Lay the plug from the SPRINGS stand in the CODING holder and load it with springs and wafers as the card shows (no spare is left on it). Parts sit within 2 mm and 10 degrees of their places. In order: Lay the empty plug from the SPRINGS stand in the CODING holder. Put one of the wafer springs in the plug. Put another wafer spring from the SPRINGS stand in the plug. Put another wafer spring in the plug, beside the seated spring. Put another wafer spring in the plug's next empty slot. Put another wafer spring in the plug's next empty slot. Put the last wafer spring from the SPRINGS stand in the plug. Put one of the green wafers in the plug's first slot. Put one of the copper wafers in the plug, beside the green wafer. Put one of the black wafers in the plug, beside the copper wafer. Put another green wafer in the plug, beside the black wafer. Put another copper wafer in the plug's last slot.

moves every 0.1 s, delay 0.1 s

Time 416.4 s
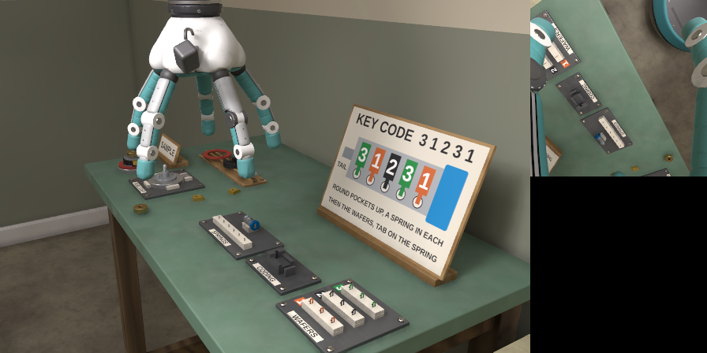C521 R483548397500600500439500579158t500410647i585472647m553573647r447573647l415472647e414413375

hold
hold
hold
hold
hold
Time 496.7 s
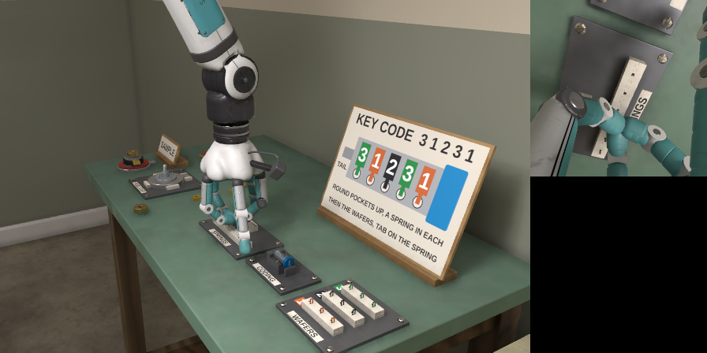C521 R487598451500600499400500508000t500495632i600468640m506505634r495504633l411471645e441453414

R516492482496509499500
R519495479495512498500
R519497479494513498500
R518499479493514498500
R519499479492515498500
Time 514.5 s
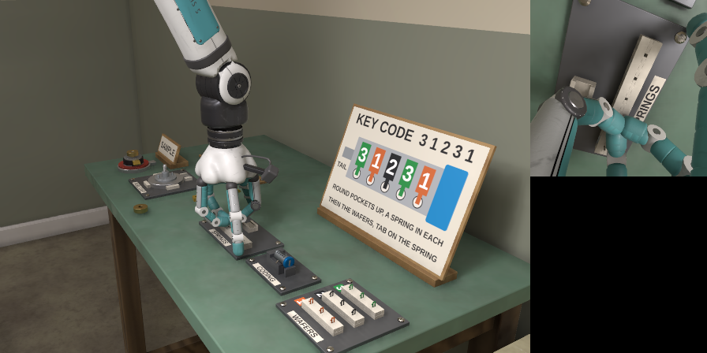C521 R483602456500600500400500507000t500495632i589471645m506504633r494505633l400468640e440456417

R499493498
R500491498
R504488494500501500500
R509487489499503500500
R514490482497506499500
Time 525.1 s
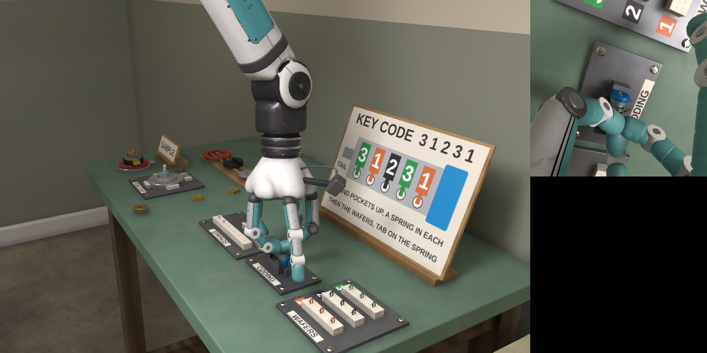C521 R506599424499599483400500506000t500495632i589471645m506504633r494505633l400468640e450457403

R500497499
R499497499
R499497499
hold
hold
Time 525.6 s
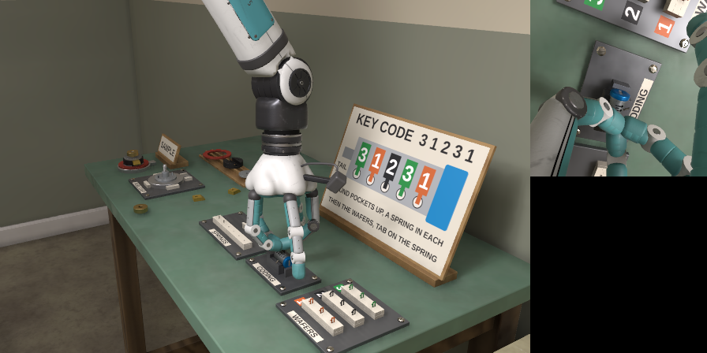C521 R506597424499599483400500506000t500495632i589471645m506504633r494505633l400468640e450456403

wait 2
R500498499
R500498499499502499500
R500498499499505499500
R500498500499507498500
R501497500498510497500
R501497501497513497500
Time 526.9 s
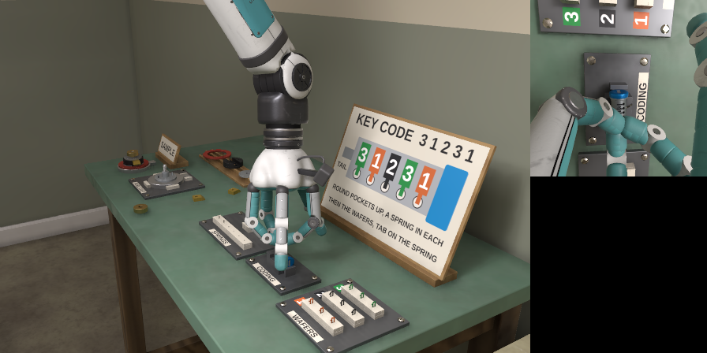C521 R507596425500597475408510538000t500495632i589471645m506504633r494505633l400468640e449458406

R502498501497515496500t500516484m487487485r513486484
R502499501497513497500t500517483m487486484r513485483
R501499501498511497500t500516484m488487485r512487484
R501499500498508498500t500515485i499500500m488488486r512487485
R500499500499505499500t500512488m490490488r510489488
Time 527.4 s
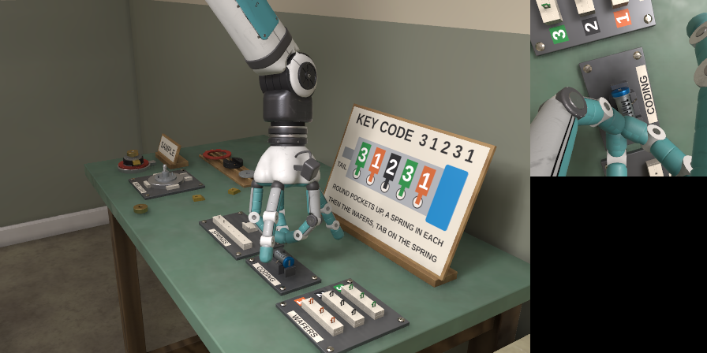C521 R508596426499595470422518560000t500495632i589471645m506504633r494505634l400468640e449461407

hold
R500499499i501500500
hold
hold
hold
R499499499500502499500
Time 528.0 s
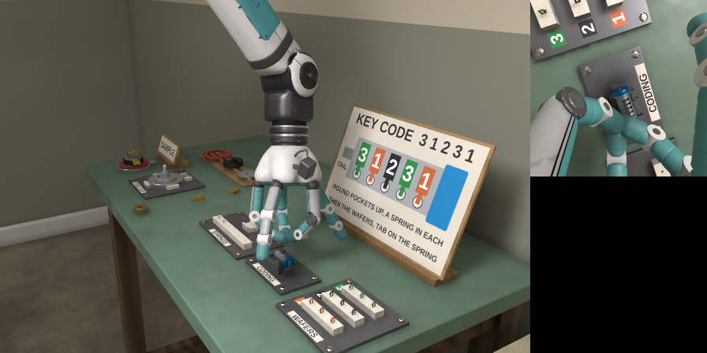C521 R509595426499595469425520563000t500495632i589471645m506504633r494505634l400468640e450462408

R499499499500504498500
R500499499500507498500
R500499499499510497500
R500499499499514495500
R499499500500517494500
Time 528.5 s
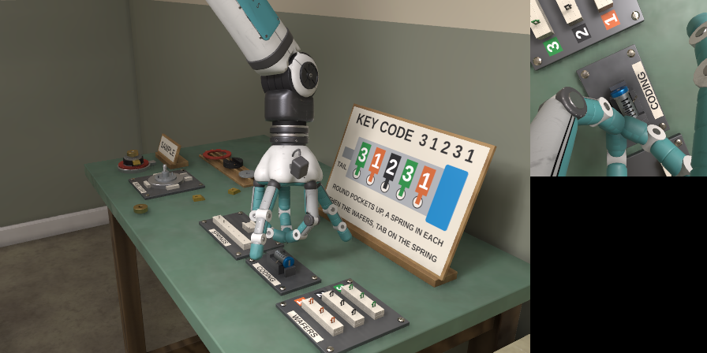C521 R509595426499595468435523572000t500495632i589471645m506504633r494505634l400468640e450462408

R499499499500520493500t500513488m489489488
R499499499499521493500t500515485m488488486r512487485
R500499499499523493500t500516484m487487485r513486484
R500499499499525492500t500517483m487486484r513486483
R500499499500526491500
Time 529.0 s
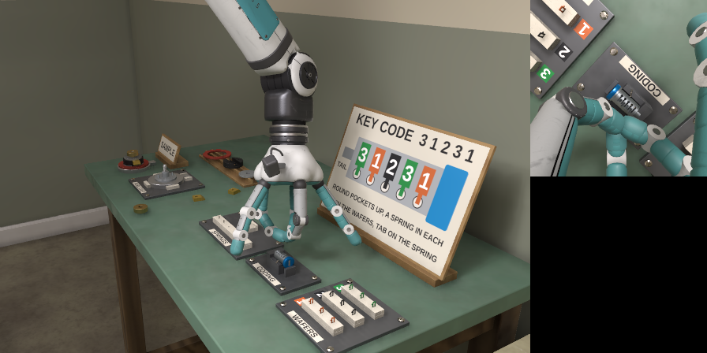C521 R509595426499595468471531591000t500495632i589471645m506504633r494505634l400468640e449462408

R499499499500526491500
R499498499499526491500m487486483
R499499499499526491500
R500499499499526491500
R500499499499525491500
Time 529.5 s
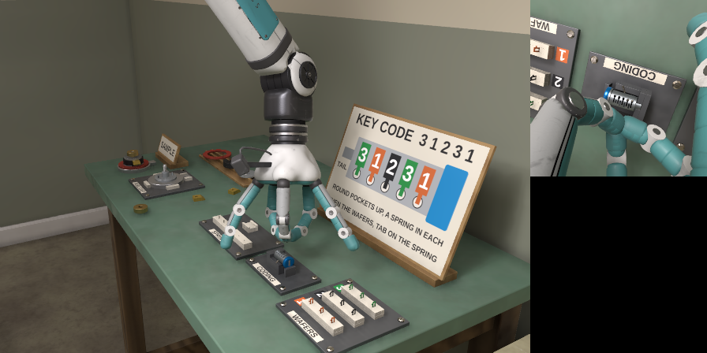C521 R508595426499594467523532592000t500495632i589471645m506504633r494505634l400468640e449462408

R500499499499524491500
R500499499499523492500
R500499499500520493500
R499498499500518494500
R499498499500515495500
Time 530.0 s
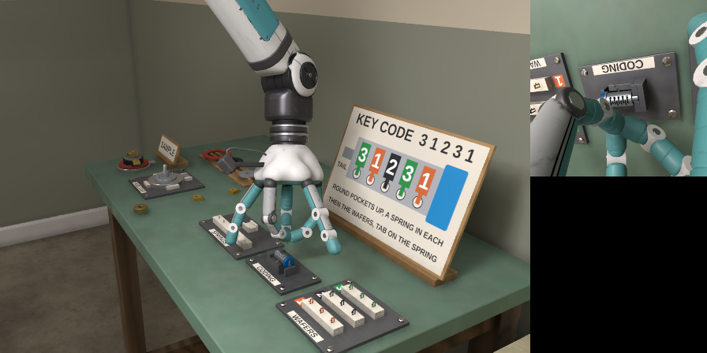C521 R509595426499594466562527573000t500495632i589471645m506504633r494505634l400468640e449463409

R500499499500512495500
R500499499500508496500t500516484m488487485r512487484
R500499499499505498500t500513488i499500500m490490488r510489488l501500501
hold
R499499499500501500500
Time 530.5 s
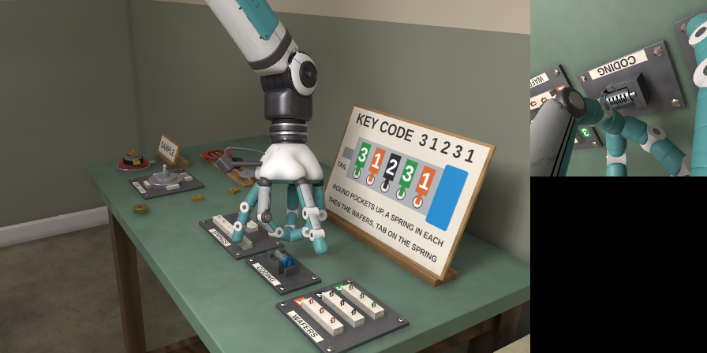C521 R509595426499594465576523561000t500495632i588471645m506504633r494505634l400468640e449463409

hold
Ri501500500l498499499
hold
hold
R499500499502498499500
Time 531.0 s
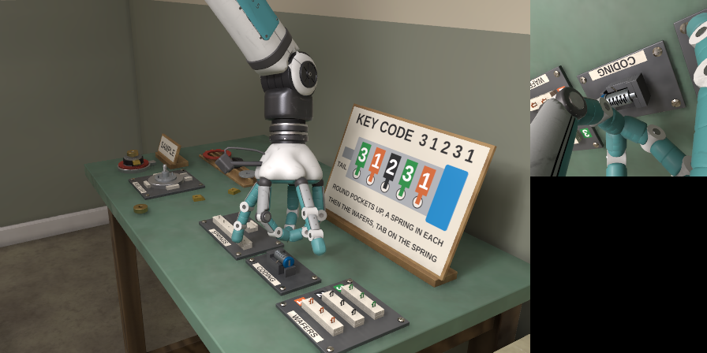C521 R509595426499594465576523561000t500495632i589471645m506504633r494505634l401468641e449463409

R498500498504496498500
R496500496507494497500l501500500
R495501494510492495500
R494502493512490495500l502501501
R494503493513489495500l504502502
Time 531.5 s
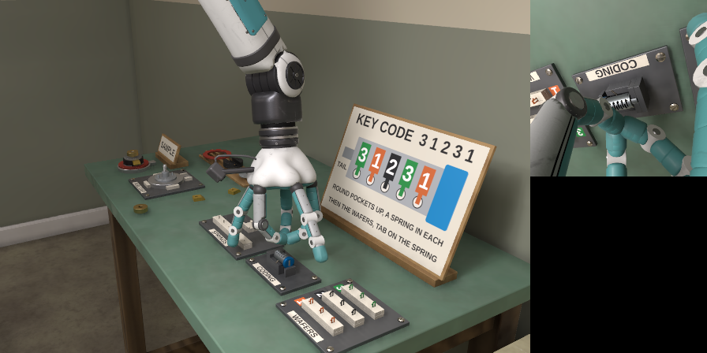C521 R507596425508597477570511570000t500495632i589471645m506504633r494505634l402468641e448457406

R495503494513490494500l505502503
R496503495511491494500l505502503
R497503497509492496500l505501502
R498502498506494498500l503501501
R499502499503497499500l502501501
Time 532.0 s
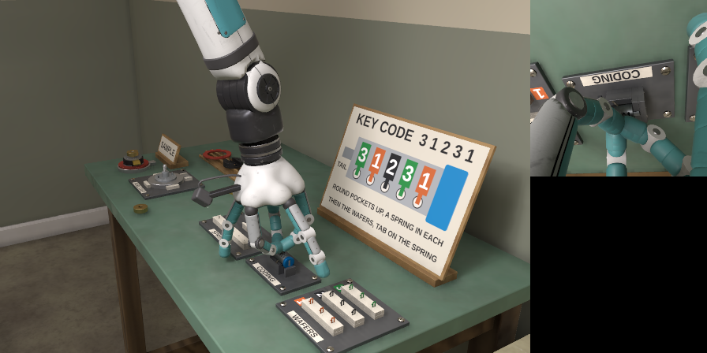C521 R506598424518598499557490582000t500495632i589471645m506504633r494505634l409470644e448449400

Rl502501501
hold
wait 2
R500500499
R500500498
hold
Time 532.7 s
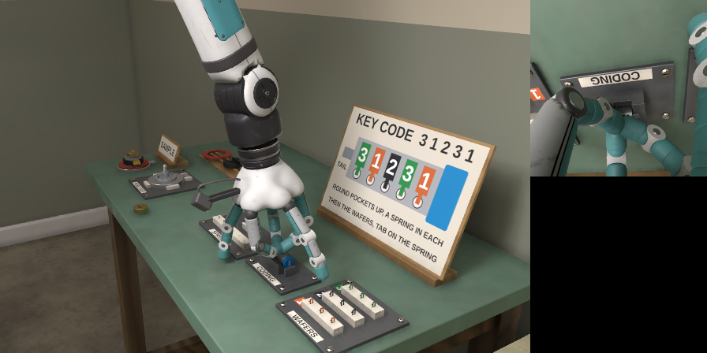C521 R506599424519598501556489582000t500495632i589471645m506504633r494505634l411471645e448449399

hold
hold
hold
R500499500
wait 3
R499500499
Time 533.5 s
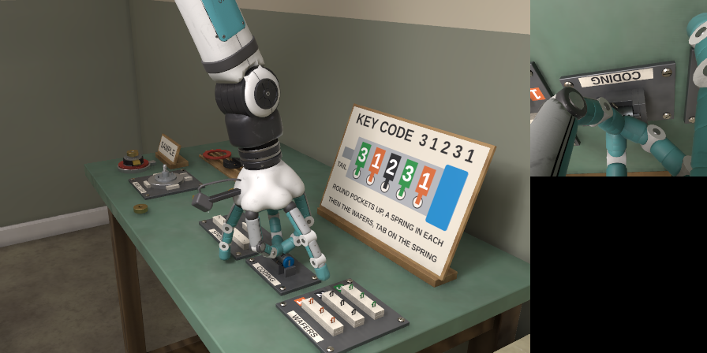C521 R506599424519598501556489582000t500495632i589471645m506504633r494505634l411471645e448449399

hold
hold
hold
R500501499
hold
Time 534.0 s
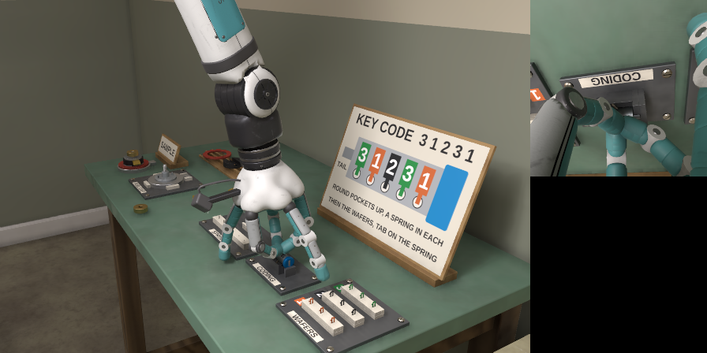C521 R506599424519598501556489582000t500495632i589471645m506504633r494505634l411471645e448449399

Rt500513487m489489488r511489487
Rt500513488m490490488r510489488
hold
hold
R499499500
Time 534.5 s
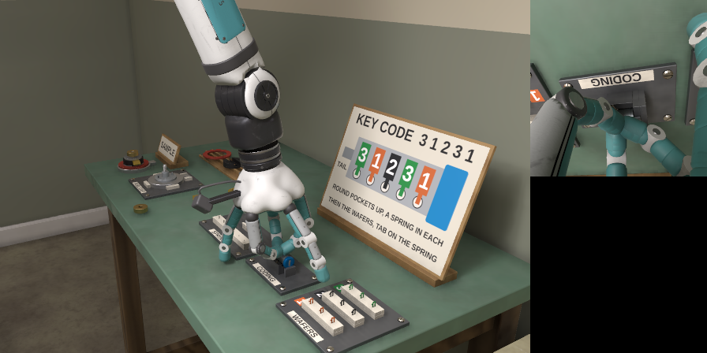C521 R506599423519598501556489582000t500495632i589471645m506504633r494505634l411471645e449450399

hold
hold
hold
R500500499
hold
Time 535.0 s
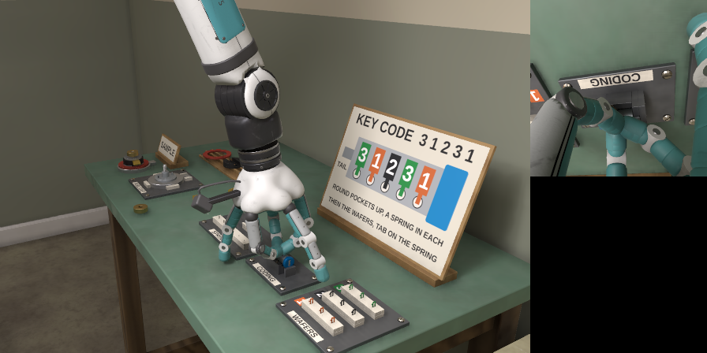C521 R506599424519598501556489582000t500495632i589471645m506504633r494505634l411471645e448450399

R500499498
Rm490490489
hold
hold
hold
hold
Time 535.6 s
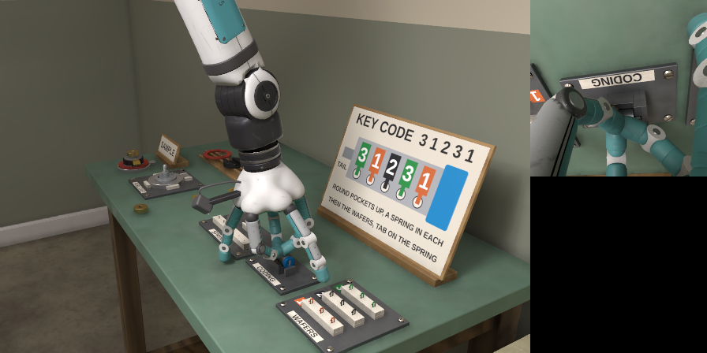C521 R506599423519598501556489582000t500495632i589471645m506504633r494505634l411471645e449450399

hold
R499500500
hold
hold
hold
hold
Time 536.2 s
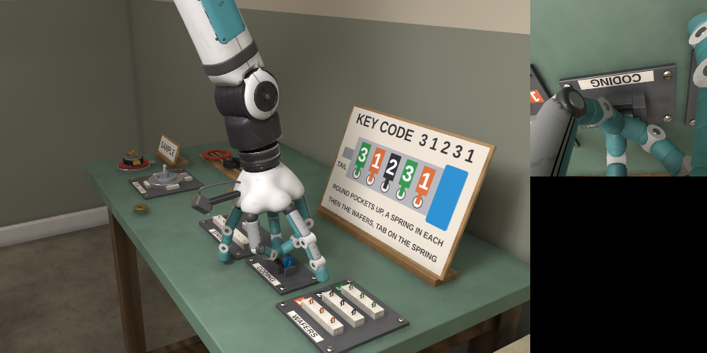C521 R506599424519598501556489582000t500495632i589471645m506504633r494505634l411471645e449450399

Rt500506494i511496493m493495494r506494494l489496494
Rt500499500i515495491m498500499r502500499l484495491
Rt500496500i516495490m500503499r500503499l484495490
Rt500493500i514495490m502506499r498506499l488496491
Rt500491500i509497493m503508499r497508499l492497493
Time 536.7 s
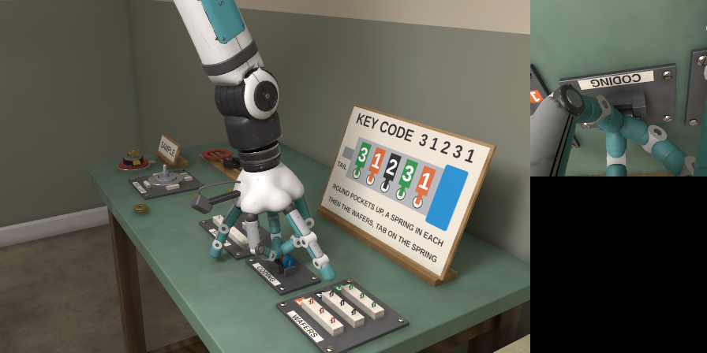C521 R506599424519598501556489582001t500493633i604466637m507506633r493506634l396466637e449450399

Rt500491500i507498494m503507500l493498494
hold
hold
Rr499501500
hold
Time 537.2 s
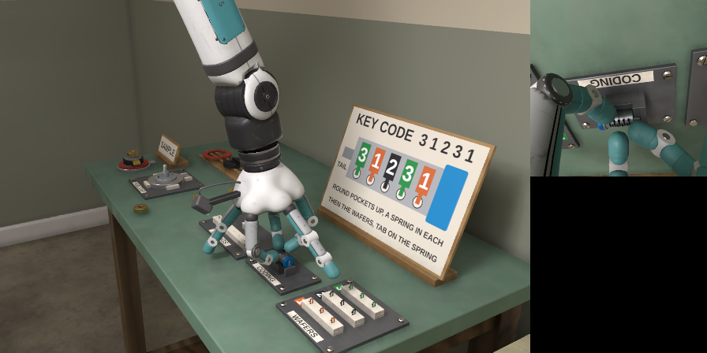C521 R506600424519598501556489582017t500483633i612464629m510513633r490513633l388464630e449450399

hold
R500498499
R500497499
R499496499
R499496499
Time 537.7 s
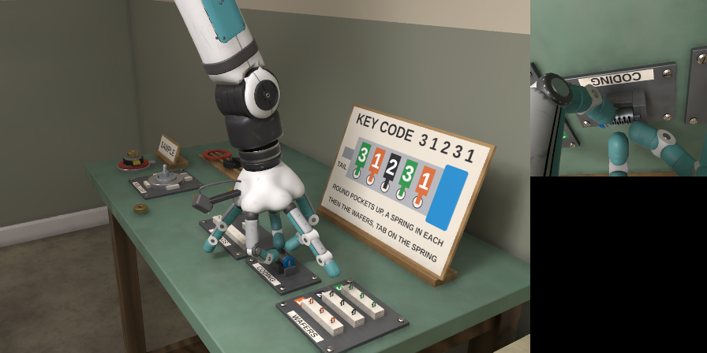C521 R506599424519598501556489582018t500483633i613464629m510513633r490514633l388464630e448449399

R499496499
hold
hold
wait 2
R500496499500496500500t500503500m498497500r502497500
R499493500500491500500t500505500m497496500r503496500
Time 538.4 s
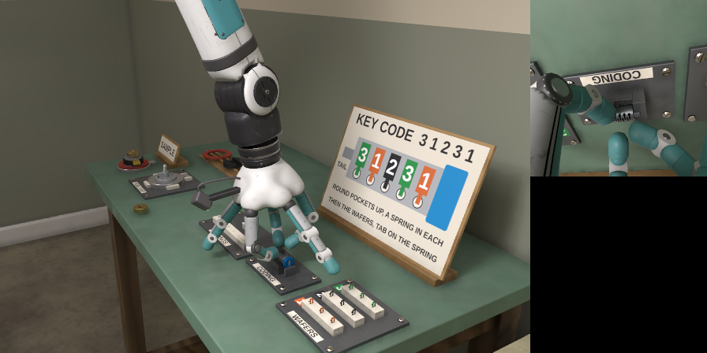C521 R506598423519598501556489582018t500483633i613464629m510514633r490514633l388464630e448449399

R497491504499483501500t500505500
R494491509498476502500t500502499m498498499r502498499
R487493519497470502500t500505496i496501504m497496496r503495496l503501503
R481496528496465503500t500501500i500499500m499500500r501499500l499499499
R477498535496461503500m500500501
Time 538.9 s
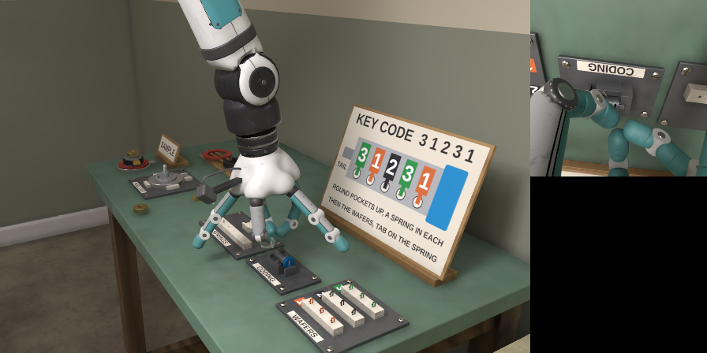C521 R503594428516599504524492597008t500488631i612464630m507509632r493509632l388464630e446446400

R476498538496458503500
R475499538496457503500i501500499r500501500
R475499538496458503500
R475501537496460503500
R477503535497462503500
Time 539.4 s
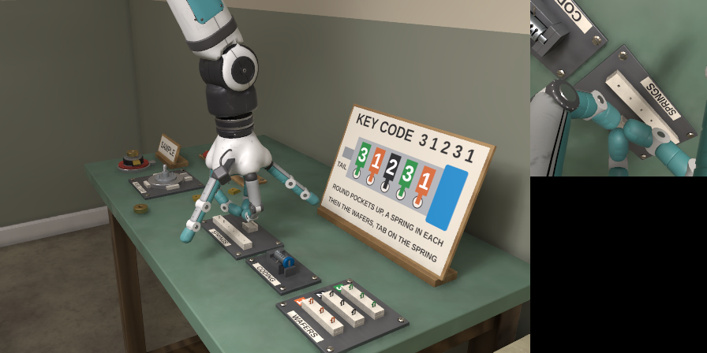C521 R490594448507600504450500587008t500489632i612463630m507509633r493510633l387463629e440447410

R482508527497467503500
R488512517498473503500
R495512507499481502500
R499509501499488501500
R500506499500494500500
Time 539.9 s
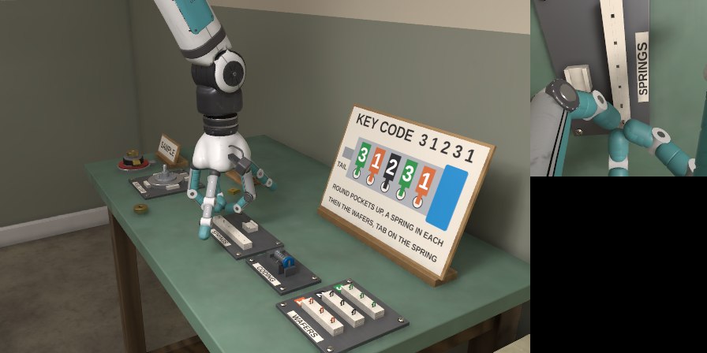C521 R481599461500600500412500547008t500489632i611464631m507509633r492510633l387463629e437454419

R499504498
R500502498
hold
hold
hold
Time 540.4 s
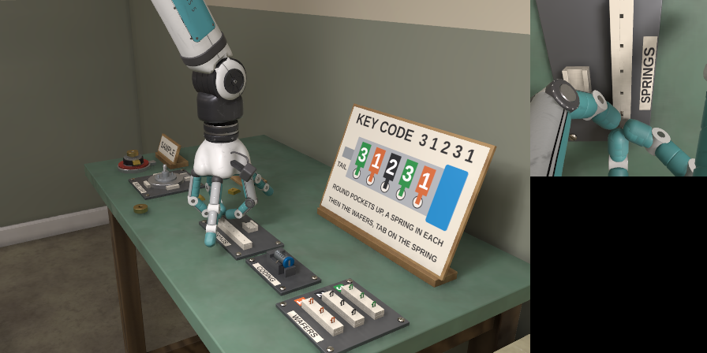C521 R481601461500600500409500542008t500489632i611464631m507509633r492510633l387463629e438456419

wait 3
R500498498
hold
R500499499
hold
hold
R500501497
R499502495
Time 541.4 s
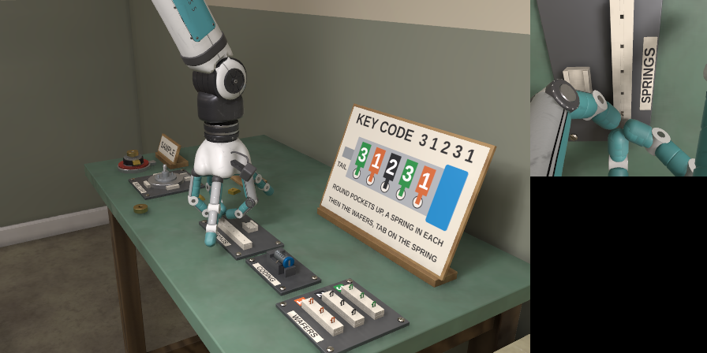C521 R481601461500600500409500542008t500489632i611464631m507509633r492510633l387463629e438456419

R499503496
R499503498
hold
R500500498
R500500498
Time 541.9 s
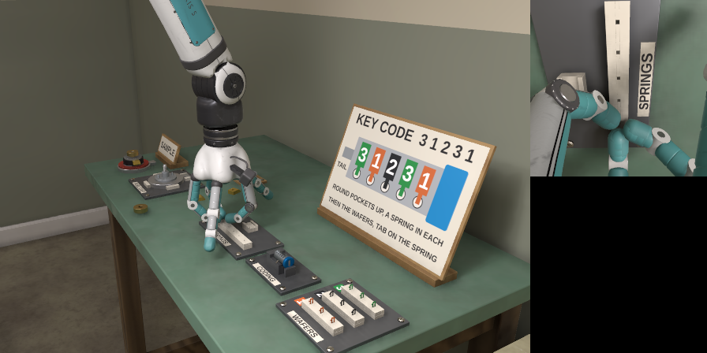C521 R481603460500600500409500542008t500489632i611464631m507509633r492510633l387463629e438457419

hold
hold
hold
hold
R499499499
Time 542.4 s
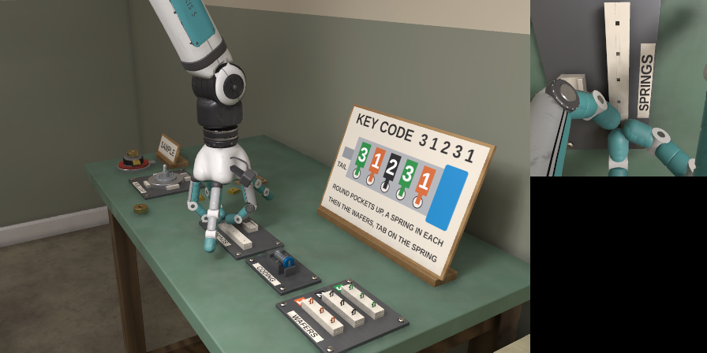C521 R481603460500600500409500542008t500489632i611464631m507509633r492510633l387463629e438457419

hold
hold
hold
R500499499
hold
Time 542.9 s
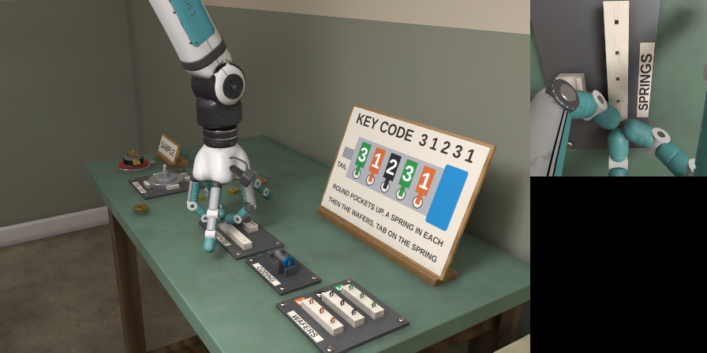C521 R481603460500600500409500542008t500489632i611464631m507509633r492510633l387463629e438457419

hold
hold
hold
hold
Rt500503500m497497500r502497500
Rt500505500m496496500r503496500
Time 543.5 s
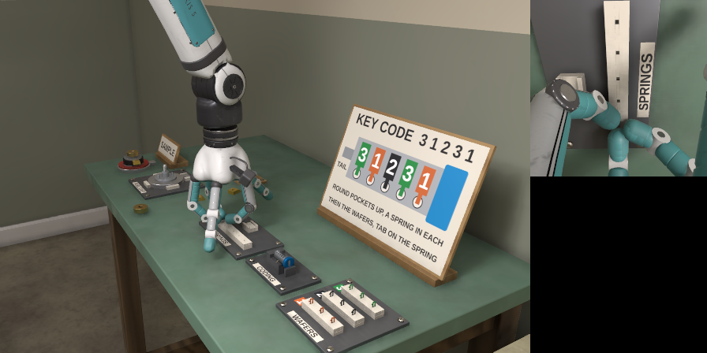C521 R481603460500600500409500542008t500489632i611464631m507509633r492510633l387463629e438457419

Rm496496500
Rt500505500m495495501r505495500
R500498499t500501499m497498498r503498498
Rt500508494i499500500m493493492r507493493l502501502
Rt500514487i497501503m489488486r511488486l505502505
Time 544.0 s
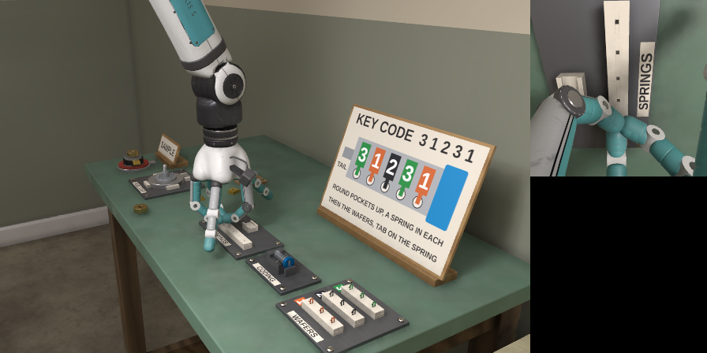C521 R481603460500600500409500542000t500494633i611464631m506505635r493506635l387463629e438457419

Rt500517484i494502505m487485484r513486483l507503506
Rt500516485i494502505m488486486r512487485l507502506
R500498499t500513489i494502505m490489490r510490489l506502505
Ri494502504l506502505
R499498499i496501503l506502505
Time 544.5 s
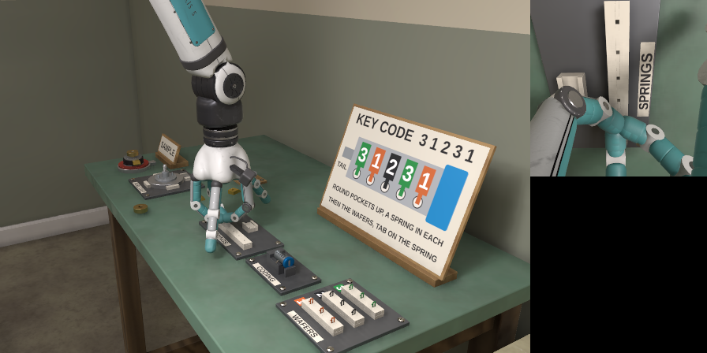C521 R481603460500600500409500542000t500495632i604466637m505504633r494504633l395466636e438457419

Rl504501503
Ri497501502
Ri499501500
hold
Ri499501501
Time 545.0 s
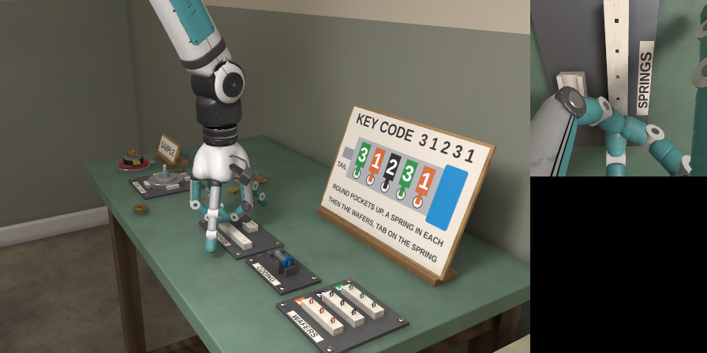C521 R481603460500600500409500542000t500495633i598468641m505504634r494504634l400467640e438456419

Ri495502503
hold
Ri499500500
Ri499500500
Ri498500501
hold
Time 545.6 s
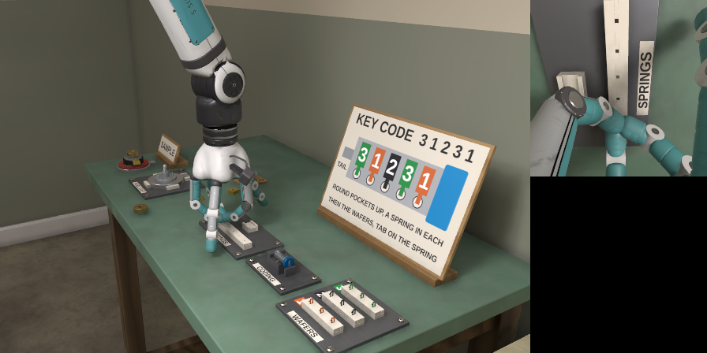C521 R481603460500600500409500542000t500495633i593470643m505504634r494504634l400467640e438456419

Ri497501502
Ri498501501
hold
hold
hold
Ri499500500
hold
hold
Ri499500500
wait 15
R499498499
hold
R500497499t500513488m489489489
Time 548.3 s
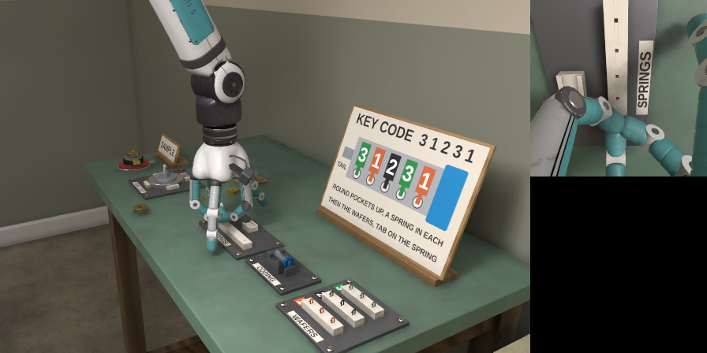C521 R481602460500600500409500542000t500495633i589471645m505504634r494504634l400467640e438456419

Rr511490488
R500496498t500514487m489488488r511490487
R500494498r511489487
R500490499
R502488497t500515486m488488487r511489486
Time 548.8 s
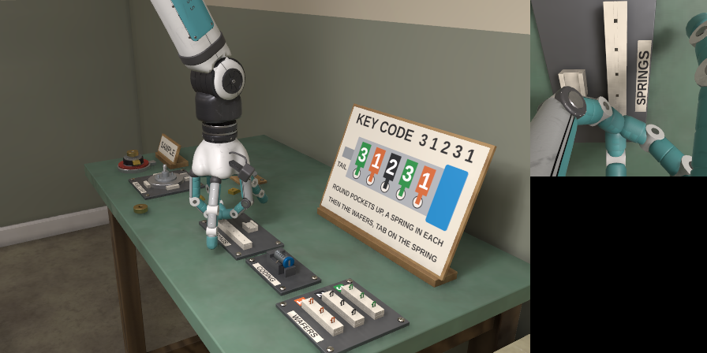C521 R481601460500600500409500542000t500495633i589471645m505504634r494504634l400467640e438455419

R508487489499500500500m488487487r512489486
R515489481498501500500t500515485r512488485
R520492475497503500500m488487486
R522496473495505500500t500516485
R522498472493506499500t500516484m487486485r512488484
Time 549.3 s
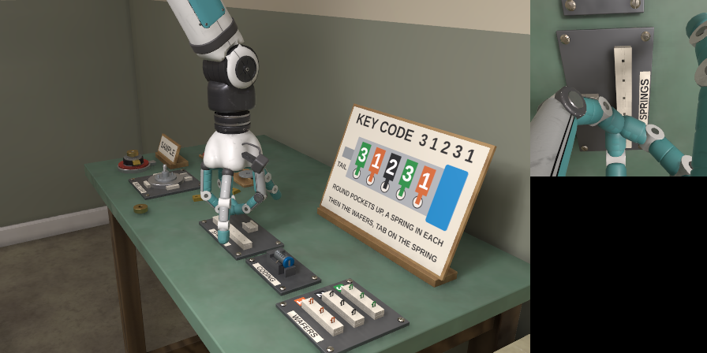C521 R488595452500600497411502545000t500495633i589471645m505504634r494504634l400467640e439452415

R523499472492507499500r513487484
R523499472492508499500
R523499473491508499500t500517483m487486484r513487483
R522500474491508498500m487485484
R520499476491508498500
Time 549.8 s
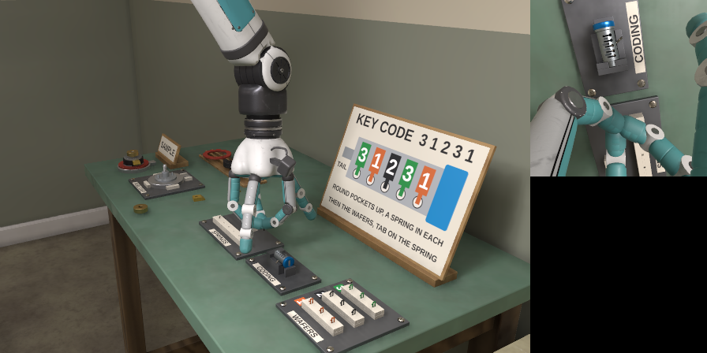C521 R500595437500598482418511556000t500495633i589471645m505504634r494504634l400467640e445456410

R515499481492507499500
R511499487493506499500
R506500491495504499500
R504499494497503499500
hold
